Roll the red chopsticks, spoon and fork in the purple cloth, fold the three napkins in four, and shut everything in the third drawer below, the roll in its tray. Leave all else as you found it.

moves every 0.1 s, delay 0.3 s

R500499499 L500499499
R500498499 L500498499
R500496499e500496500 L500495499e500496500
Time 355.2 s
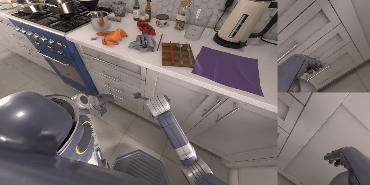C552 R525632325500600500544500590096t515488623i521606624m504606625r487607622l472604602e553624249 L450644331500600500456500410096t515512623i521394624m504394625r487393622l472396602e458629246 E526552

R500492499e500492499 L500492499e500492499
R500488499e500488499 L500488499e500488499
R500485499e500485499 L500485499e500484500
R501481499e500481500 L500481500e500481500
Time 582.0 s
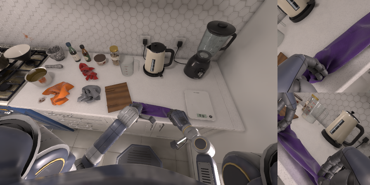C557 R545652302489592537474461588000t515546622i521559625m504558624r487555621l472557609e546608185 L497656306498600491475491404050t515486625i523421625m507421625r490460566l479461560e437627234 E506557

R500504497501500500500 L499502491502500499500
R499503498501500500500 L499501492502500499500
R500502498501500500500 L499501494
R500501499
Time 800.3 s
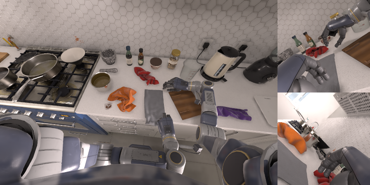C557 R548645353443577529422438513029t515525625i523569626m506569626r490540566l479539559e573620266 L538645294517590540509539408029t515475624i524431625m506431625r490460566l479461559e454629253 E506557

hold
hold
R499499499 L499500499
Rt500499500i500501500m500501500 L498500499t500501500i500498500m500499500
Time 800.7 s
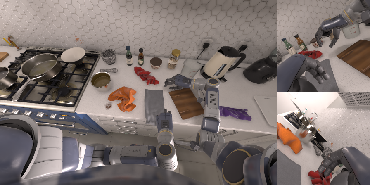C557 R548640352449581530420443519030t515525625i523570626m506570626r490540566l479539559e573621263 L538639294526591533502534406030t515476624i524431625m506431625r490460566l479461559e451629252 E506557

R500498496500502500500 L495500498
R500497492498503500500t500498500i500502500m500502500 L491500498501501498500t500502500i500498500m500498500
R501497486496505501500 L485500497501503497500
R502496480494507502500t500497500i500502500m500502500 L479499496502504495500t500503500i500498500m500498500
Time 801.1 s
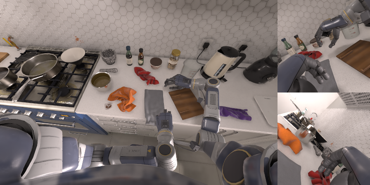C557 R548640351449580530421442519031t515524625i523570626m506570626r490540566l479539559e573621263 L538639294526591533502534406031t515476624i524430625m506430625r490460566l479461559e451629252 E506557

R504494475493510503500 L473499495502504494500m500498500
R504493471492511504500t501497500i500502500m500502500 L468500494503505493500t500502500i500498500m500497500
R504493469491512504500 L467501494503506493500m500498500
R504493470490512504500t500498500i500502500m500502500 L467501494503505493500t500502500i500498500m500498500
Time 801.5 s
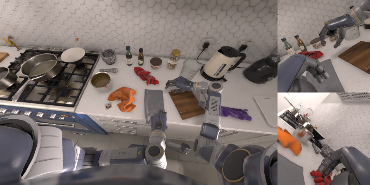C557 R550638345450581529424442530035t514522625i524572626m506572626r490540566l479539559e570624257 L531639293532588534500536407035t515478624i524428625m506428625r490460566l479461559e442629248 E506557

R504494470491512504500 L468501495503505493500
R504496468492512504500t500498500i500502500m500502500 L471502495503505493500t500502500i500498500m500498500
R501499467494512505500 L476504494505504494500e463477491
R498502465496512506500t500498500i500502500m500502500 L481507493506503496500t501502500i500498500m500498500
